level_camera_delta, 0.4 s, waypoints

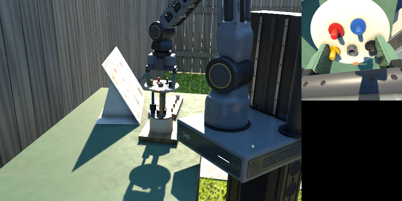R 39 335 1138, -1 100 1, 97 1 -23, 83. Base. Camera 561, 0 34 94, 100 0 0

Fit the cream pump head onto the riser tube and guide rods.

R500510499500500500490 B501500500
